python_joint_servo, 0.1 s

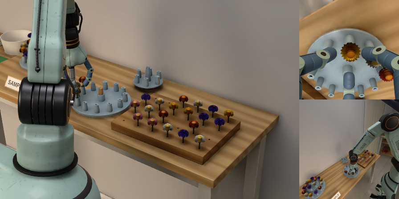R joints -38 15 122 -15 35 15, 319 240 943, 8 -1 -100, 83 56 6, 40, tips 0 -28 147, 25 14 147, -24 14 147. Torso joints 268. Base. Camera -748 -852 1713, 70 52 -48, 59 -81 -1
arm.servo_j([-0.659, 0.256, 2.130, -0.257, 0.604, 0.270])
arm.gripper.move(0.040)
arm.move_thumb(0.000, -0.028, 0.147)
arm.move_index(0.025, 0.014, 0.147)
arm.move_middle(-0.024, 0.014, 0.147)
torso.move(0.268)
base.move(0.000, 0.000, 0.000)

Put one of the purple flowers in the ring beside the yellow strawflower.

arm.servo_j([-0.585, 0.214, 2.123, -0.213, 0.645, 0.138])
arm.move_index(0.024, 0.014, 0.147)
